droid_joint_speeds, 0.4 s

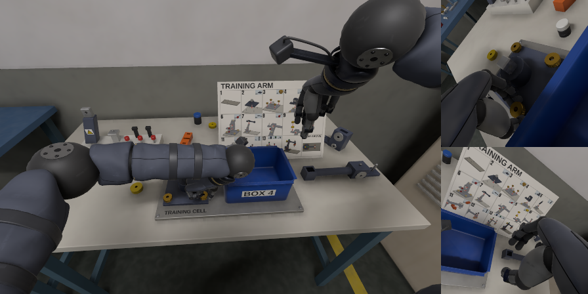R joints 132 65 -98 128 85 -101 83, 430 -281 291, 0 0 -100, 90 -43 0, 38, tips 15 20 124, 23 73 125, 6 73 125, -10 40 66, -21 39 59. L joints 89 -4 -100 88 69 -111 145, 478 -48 42, 0 0 -100, -57 -82 1, 20, tips 15 -28 124, 24 -63 125, 7 -64 125, -10 -40 61, -21 -40 55. Torso joints 561. Base. Head -13 40. Camera 132 -20 522, 74 -17 -64, -23 -97 0

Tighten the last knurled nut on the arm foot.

[-0.02, 0.02, -0.01, 0.03, -0.03, 0.02, 0.01, 0.60, 0.000, 0.000, 0.000, 0.000, 0.000, 0.000, 0.000, 0.000, 0.000, 0.000, 0.000, 0.000, 0.000, 0.000, 0.000, 0.07, 0.50, -0.12, 0.75, -0.69, 0.85, -1.34, 0.95, 0.002, -0.011, -0.004, -0.001, 0.003, 0.000, -0.001, 0.003, 0.000, 0.000, -0.001, -0.003, -0.002, -0.002, -0.007, 0.013, 0.000, 0.000, 0.000, 0.00, 0.00]
